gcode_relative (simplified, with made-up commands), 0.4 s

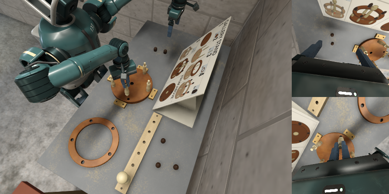R 372 -74 175, 12 -12 -99, -64 -77 1, 10. L 449 329 250, -1 0 -100, 0 -100 0, 110. Base. Camera 637 -426 820, -20 45 -87, 90 44 2

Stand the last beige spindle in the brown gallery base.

T1 G91 G1 X0.3 Y1.8 Z-16.2 A0.0 B0.0 C0.0 S0.1
